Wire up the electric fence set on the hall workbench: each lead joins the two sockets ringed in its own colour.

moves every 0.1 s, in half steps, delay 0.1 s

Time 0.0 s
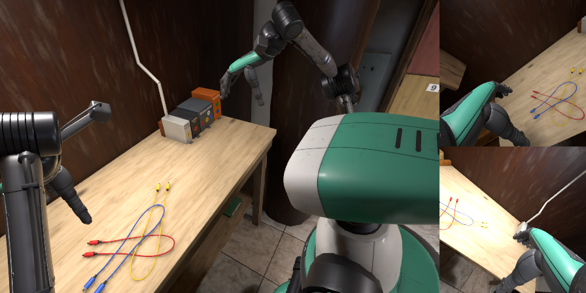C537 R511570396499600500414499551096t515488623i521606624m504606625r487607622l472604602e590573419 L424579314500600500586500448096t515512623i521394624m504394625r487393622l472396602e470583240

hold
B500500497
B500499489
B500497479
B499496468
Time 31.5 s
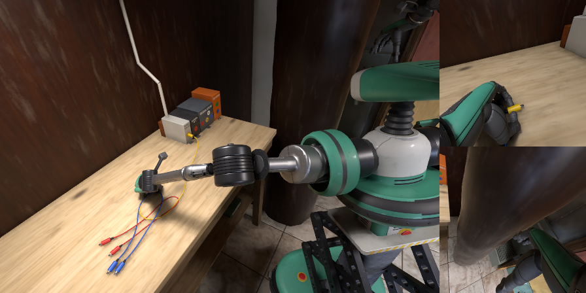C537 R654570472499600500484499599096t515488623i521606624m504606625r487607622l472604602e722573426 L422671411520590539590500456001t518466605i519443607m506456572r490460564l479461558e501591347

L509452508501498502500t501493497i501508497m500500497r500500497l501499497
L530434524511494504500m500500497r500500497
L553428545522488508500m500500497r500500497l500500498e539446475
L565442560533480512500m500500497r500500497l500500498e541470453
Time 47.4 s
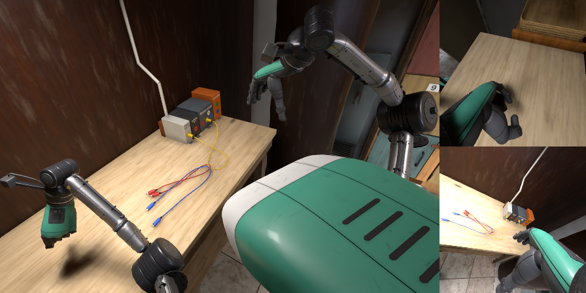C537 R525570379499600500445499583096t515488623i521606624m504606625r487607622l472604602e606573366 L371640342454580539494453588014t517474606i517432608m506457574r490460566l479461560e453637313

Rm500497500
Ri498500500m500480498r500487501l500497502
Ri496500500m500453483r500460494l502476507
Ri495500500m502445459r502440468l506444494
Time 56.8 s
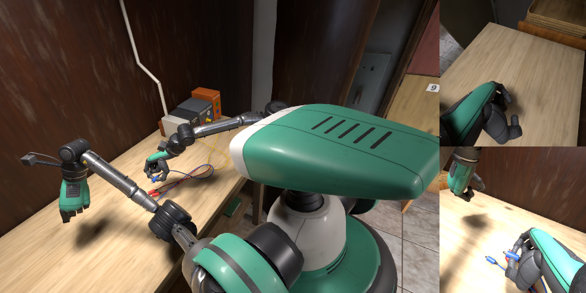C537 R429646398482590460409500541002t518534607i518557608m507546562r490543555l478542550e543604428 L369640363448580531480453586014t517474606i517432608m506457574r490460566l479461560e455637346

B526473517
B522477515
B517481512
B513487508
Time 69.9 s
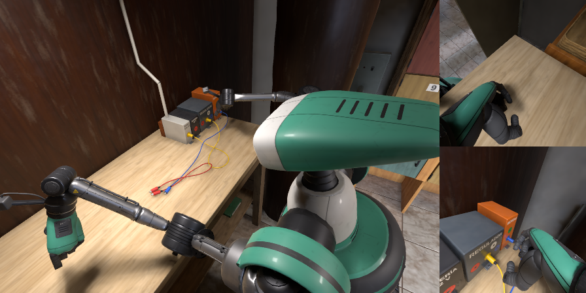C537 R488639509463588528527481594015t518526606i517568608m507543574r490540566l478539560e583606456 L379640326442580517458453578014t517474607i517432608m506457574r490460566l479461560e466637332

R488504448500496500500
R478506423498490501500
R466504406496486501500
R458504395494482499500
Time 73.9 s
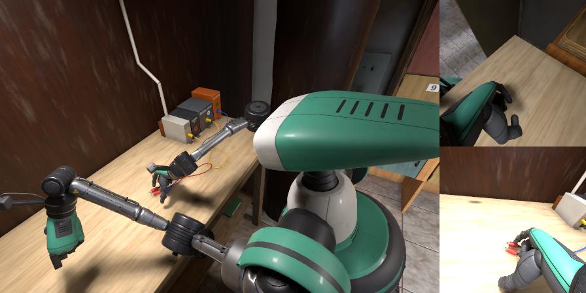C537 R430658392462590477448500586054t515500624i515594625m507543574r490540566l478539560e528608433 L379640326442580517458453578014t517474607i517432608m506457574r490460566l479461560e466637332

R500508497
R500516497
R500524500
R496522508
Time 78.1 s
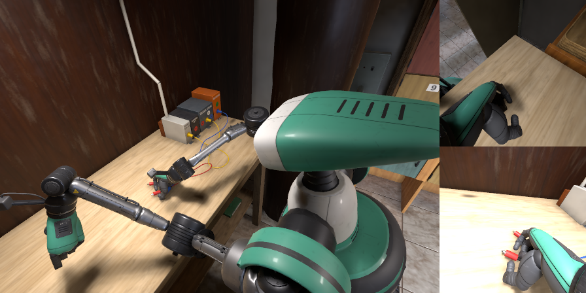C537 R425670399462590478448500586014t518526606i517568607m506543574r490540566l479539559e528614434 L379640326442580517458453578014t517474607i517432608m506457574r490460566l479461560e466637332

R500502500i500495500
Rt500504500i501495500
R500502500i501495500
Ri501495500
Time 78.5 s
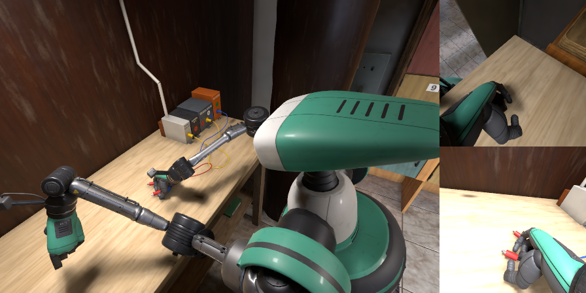C537 R425670399462590477448500586008t518530606i518562608m506543574r490540566l479539559e528614434 L379640326442580517458453578014t517474607i517432608m506457574r490460566l479461560e466637332

R500502500t499502500i500495500
Rt499503500i500495500
Ri499500500
Rt500505497i501494496m500500499r500500499l500500499
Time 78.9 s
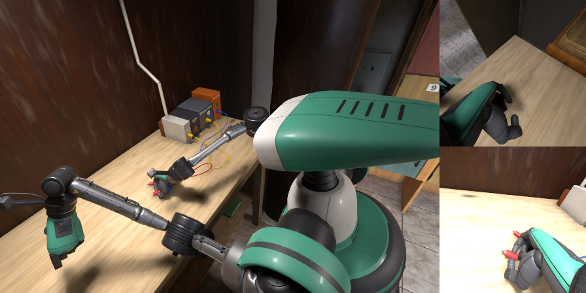C537 R425669399462590477448500586003t518532607i518558608m506543574r490540566l479539559e528614434 L379640326442580517458453578014t517474607i517432608m506457574r490460566l479461560e466637332

R500500500t501512493i502488492m500500497r500500497l500500497
R503482503t502517490i504483489l501500497
R506458508t502512494i503488493m500500497r500500497l501501497
R521436522502502499500t501506497i502492496m500500497r500500497e524460519
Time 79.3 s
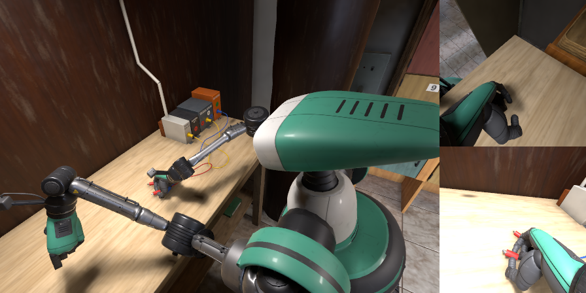C537 R426667399462590477449500586001t518534605i519557607m506543571r490540563l479539557e529612434 L379640326442580517458453578014t517474607i517432608m506457574r490460566l479461560e466637333

R537426539503506500500t501505498i501494497m500500497r500500497l500500498
R553432558504512502500i501493496m500500497r500500497l500500498
R563448573508520504500t501508496i502490495m500500497l500500498
R567462582511526504500t501510495i503489494m500500497r500501497l500501498
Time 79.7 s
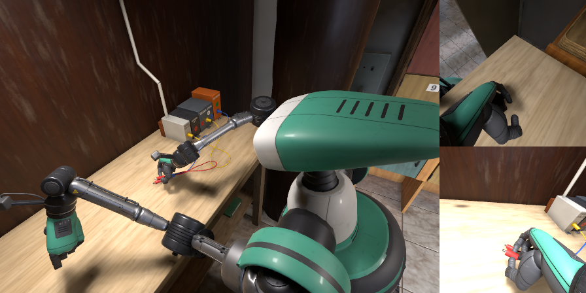C537 R433654407461590481453498588001t518534606i518557607m506543568r490540560l479540554e536605440 L379640326442580517458453578014t517474607i517432608m506457574r490460566l479461560e466637332

R570472585514532504500t501511494i503487492m500500497l500501498
R570480588514534504500t501513493i500486491m500501498
R568486589515536503500t502515492i500484490m500501498r499501499l500501499
R567490590517538502500i503485490m500501499l500501499
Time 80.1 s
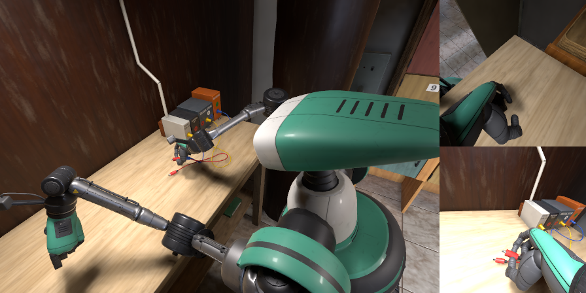C537 R449647429454589501477487596001t518535605i519557607m506544564r490541557l478541552e551602449 L379640326442580517458453578014t517474607i517432608m506457574r490460566l479461560e466637332

R567494590518538500500m500501499r500501499
R565498592518538500500r500502499
R562500594517538499500e528494508
R560502595517538496500e525500508
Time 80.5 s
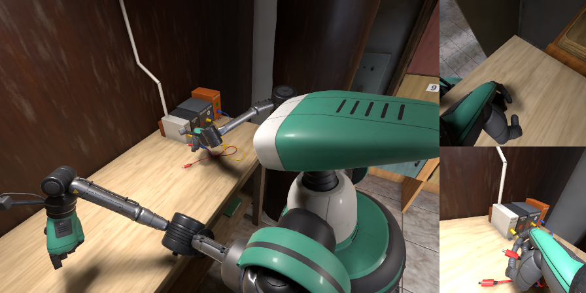C537 R463646449457587525504475597001t518535605i519557607m506545563r490543556l478542551e559601452 L379640326442580517458453578014t517474607i517432608m506457574r490460566l479461560e466637332

R558506595517538496500e518504506
R555510595517538496500
R552510597516538494500e508492501
R547516598515534493500e502492499
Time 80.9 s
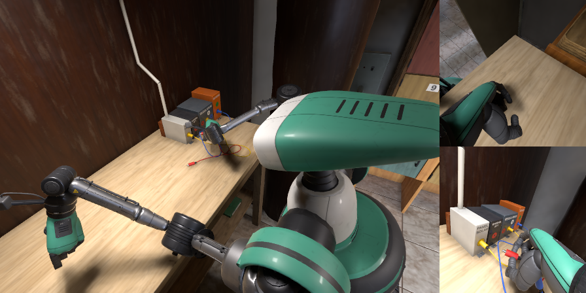C537 R476648471470584546530463588001t518535605i519557607m506545563r490543556l478542551e562602453 L379640326442580517458453578014t517474607i517432608m506457574r490460566l479461560e466637332

R540518599515530493500t502513493i502486491
R531528594512524495500t502514492i503485490
R519534586507516496500
R502534563503508497500
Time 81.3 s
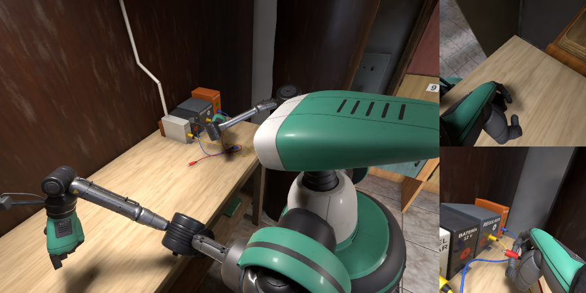C537 R485652493484580558545454576001t518535605i519557607m506545563r490543556l478542551e562604453 L379640326442580517458453578014t517474607i517432608m506457574r490460566l479461560e466637332

R491530536
R490518513
Rt502513493i503486491
Rt501508496i502490494m500500499r500500499
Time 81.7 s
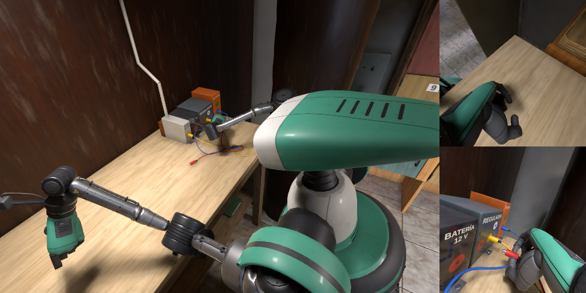C537 R484658500486580559547453575001t518535605i519557607m506545563r490543556l478542551e559606453 L379640326442580517458453578014t517474607i517432608m506457574r490460566l479461560e466637332

Rt500504498i501493496
Rt500504498
hold
R494500502500502500500m500500501
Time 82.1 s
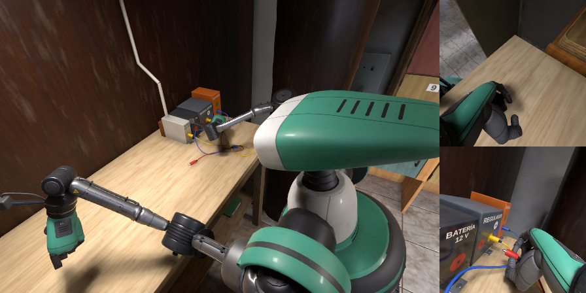C537 R484658500486580559547453575002t518534606i518557607m506545562r490543555l478542551e559606453 L379640326442580517458453578014t517474607i517432608m506457574r490460566l479461560e466637332

R483504511497502497500
R471506519496504493500
R462506523495506491500
R464502522496506493500
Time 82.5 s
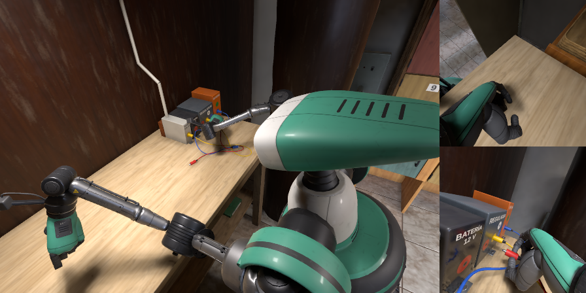C537 R479659503490581558547453575002t518534606i518557607m506545563r490543555l478542551e551608450 L379640326442580517458453578014t517474607i517432608m506457574r490460566l479461560e466637332

R474500516497502497500t500506497i502492495
R486498509t500508497i502491496
R495498504
hold
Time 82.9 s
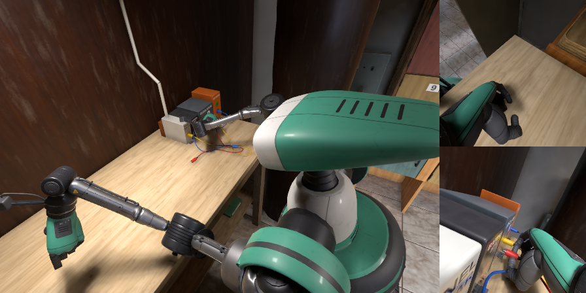C537 R474659506493583556547453575002t518534606i519557608m506545563r490543555l478542551e547609448 L379640326442580517458453578014t517474607i517432608m506457574r490460566l479461560e466637332

Ri501490495
hold
hold
hold
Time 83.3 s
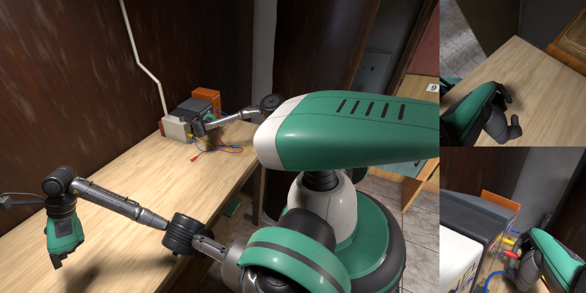C537 R474659506493582556547453575002t518534606i518557608m506545563r490543555l478542551e547609448 L379640326442580517458453578014t517474607i517432608m506457574r490460566l479461560e466637332

R497500505501502502500
R492500509503506503500
R491500508
R491498508
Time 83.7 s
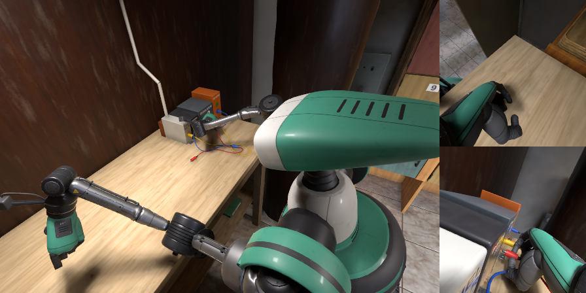C537 R473659507493582557550453573002t518534606i518557608m506545563r490543555l478542551e544610446 L379640326442580517458453578014t517474607i517432608m506457574r490460566l479461560e466637332

R491498505
R490500503t502510495i502489494
R490502503t503512494i503487493
Rt503514493i503485492
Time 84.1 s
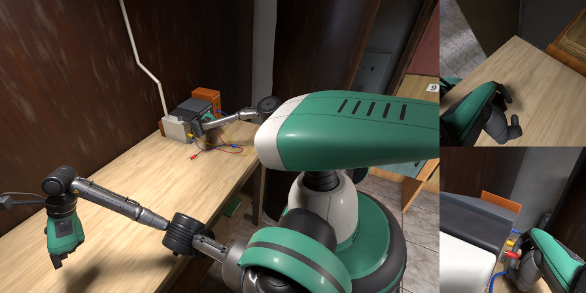C537 R472659508494582557550453573002t516534606i518557608m506545563r490543555l478542551e543611446 L379640326442579517458453578014t517474607i517432608m506457574r490460566l479461560e466637332

Rt503515492i503484490
Rt503517491i504482489
Rt504518490i504482488
R487498500
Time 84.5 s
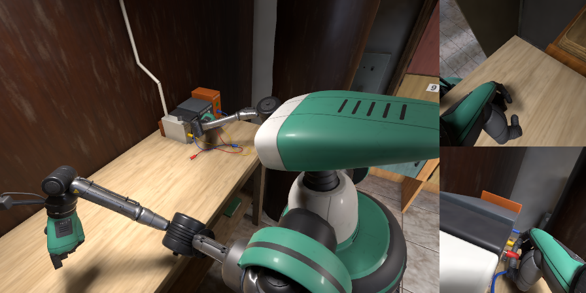C537 R472659508493582557550453573001t516535605i519557608m506545563r490543555l478542551e543611446 L379640326442580517458453578014t517474607i517432608m506457574r490460566l479461560e466637332

R483496498
R480498498
R477502501
R476504502
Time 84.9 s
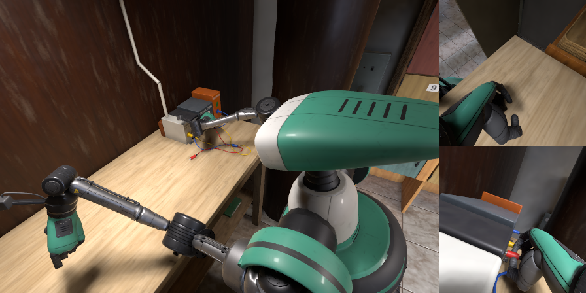C537 R471659508494582557550453572001t515535605i518557608m506545563r490543555l478542551e542611445 L379639326442579517458453578014t517474607i517432608m506457574r490460566l479461560e466637333

R476504502
hold
hold
hold
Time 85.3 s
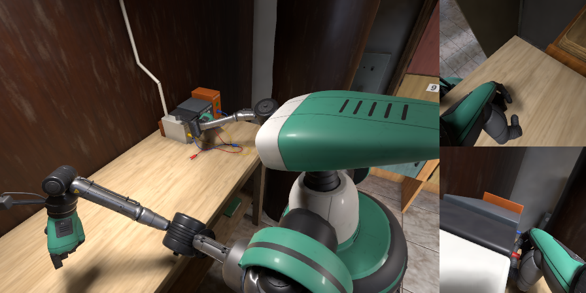C537 R470659509494581558551453572001t515536605i518557608m506545563r490543555l478542551e540612444 L380639326442579517458453578014t517474607i517432608m506457574r490460566l479461560e466637333

R477506498t505519489i505478485r500500501
R473508499t506522487i506476483
R472508497t506522486i506475482
R476506496
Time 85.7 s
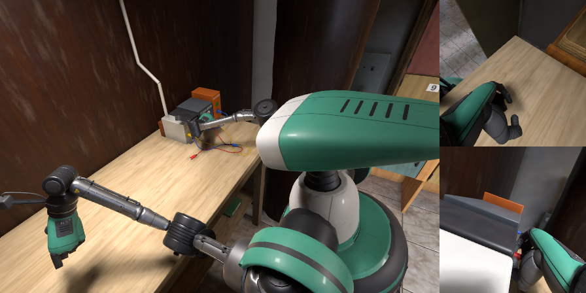C537 R469659509494581558551453572000t514537604i518558608m506545563r490543556l478542551e539612443 L380639326441579517459453578014t517474607i517432608m506457574r490460566l479461560e466637333

R486504499
R496502498
R503500497
R506500498
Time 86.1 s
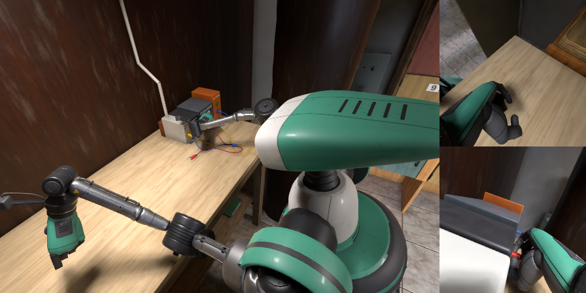C537 R470659508493581558550453573000t516537604i518558608m506545563r490543556l478542551e541611445 L379640326442580517458453578014t517474607i517432608m506457574r490460566l479461560e466637332

R505500496
hold
hold
R499500498
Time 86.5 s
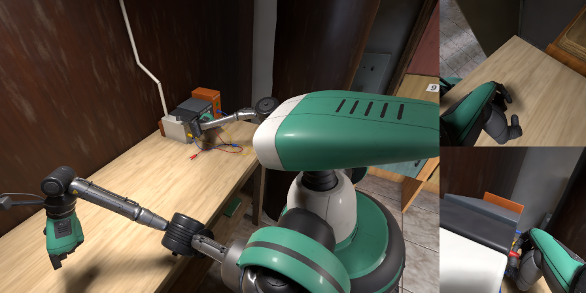C537 R470659508493582557550453573000t517536605i518558608m506545563r490543556l478542551e542611445 L379640326442580517458453578014t517474607i517432608m506457574r490460566l479461560e466637332

Rt503516492i504482488m500499503r500499502l500499501
Rt502503499i501496496m500498507r500496504l501499503
Rt501493501i499507499m500499506r500498508l501498507
Rt501491502i499508499m500498505r500499507l500499504
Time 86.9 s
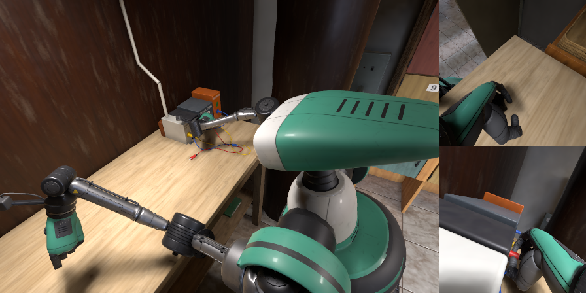C537 R470659508493582557550453573001t517535605i518559608m506543567r490540559l478541553e541611445 L379640326442580517458453578014t517474607i517432608m506457574r490460566l479461560e466637332

R502496499t501491502i499508500m500499504
R505482491500500503500t500496501i499504500m500500505r500500502l500500502
R513466479497500505500t500499500i500501500
R532450466493498511500t500501500i500499500m500501502r500500501
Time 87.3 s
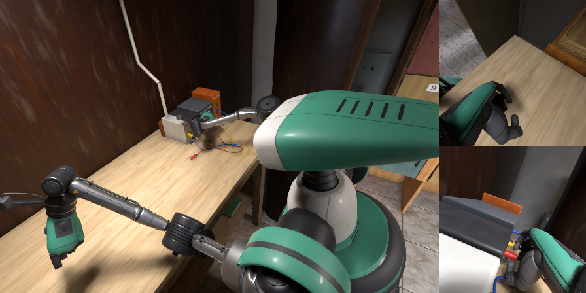C537 R471657507492582557550454573013t518527607i517567608m506543573r490540565l478540557e543610445 L379640326442580517458453578014t517474607i517432608m506457574r490460566l479461560e466637332

R552438460490496513500t500499500i500501500l500500501
R571436460490498513500
R579442464492498512500
R570456471494500508500
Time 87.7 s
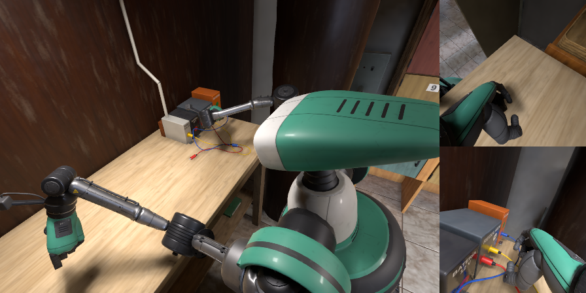C537 R485643497482584551552464577015t518526607i517568608m506543575r490540566l478540559e564601453 L379640326442580517458453578014t517474607i517432608m506457574r490460566l479461560e466637332

R553468480l501499501
R530484489
hold
hold
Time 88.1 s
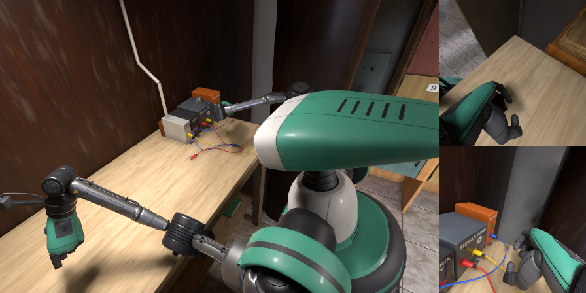C537 R492639494481585550553466578015t518526607i517568608m506543575r490540566l479539560e572600455 L379640326442580517458453578014t517474607i517432608m506457574r490460566l479461560e466637332

R500500500500500500500
hold
B500499500
B503491501
